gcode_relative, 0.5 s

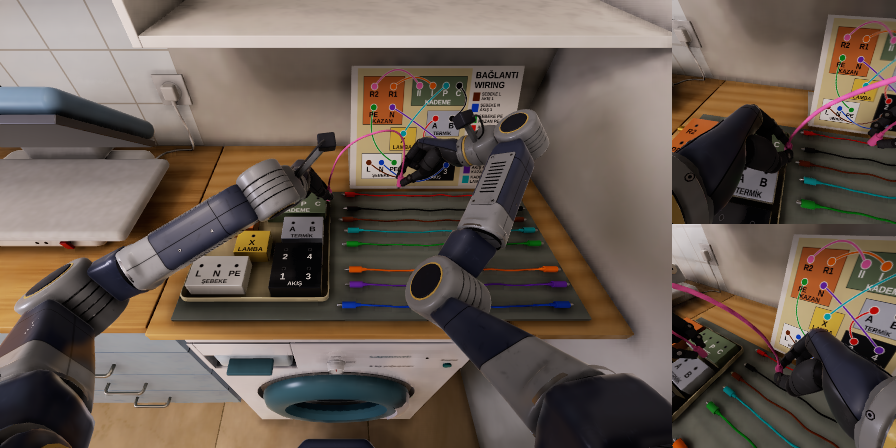R 642 -151 1019, -14 59 -79, 97 24 1, 0, tips 15 37 124, 16 59 126, 7 45 63, -10 43 56, -22 42 51. L 592 21 1022, 28 -55 -79, -90 -44 -1, 0, tips 13 -36 124, 16 -58 125, 7 -45 63, -10 -43 56, -22 -42 51. Base. Head 0 48. Camera 114 1 1456, 67 0 -75, 0 -100 0

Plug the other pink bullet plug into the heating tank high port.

T1 G91 G1 X1.5 Y119.8 Z-5.8 A-0.2 B-0.7 C-6.5 S0.0
T2 G91 G1 X22.7 Y104.0 Z-6.7 A0.9 B-1.1 C6.7 S0.0
